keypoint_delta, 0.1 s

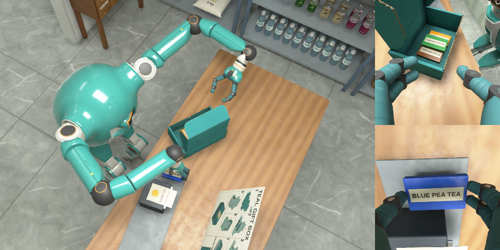R -3 1508 508, -1 100 0, 95 1 -30, 85, tips 0 -53 145, 12 49 146, -12 49 146. L 206 1413 866, -53 61 -59, -75 0 66, 56, tips 0 37 146, 12 -36 147, -12 -36 147. Base. Camera 1572, 4 89 45, 100 -4 0

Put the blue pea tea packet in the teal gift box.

R500498500514500496486500504t500509500i500491500m500492500 L500500500504500497497500503t500500500i500500500m500500500 B500500500
